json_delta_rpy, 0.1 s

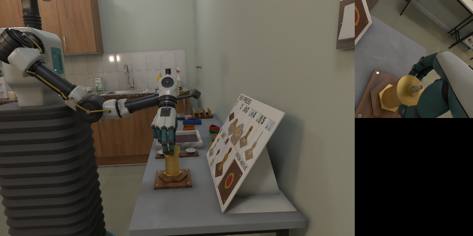R 545 -286 119, 0 0 -100, -17 -99 0, 51, tips 17 12 125, 24 78 125, 7 78 125, -10 43 56, -22 42 51. Base. Camera 573 -1049 383, 0 98 -21, 100 -1 -5

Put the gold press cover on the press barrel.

{"arm": {"position": {"x": -0.2, "y": -0.3, "z": -0.7}, "grip": 0.38, "thumb": {"thumb_x": 0.5, "thumb_y": -2.0, "thumb_z": 0.0}, "index": {"index_x": 0.5, "index_y": 1.5, "index_z": -0.4}, "middle": {"middle_x": -0.5, "middle_y": 1.2, "middle_z": 0.1}}}
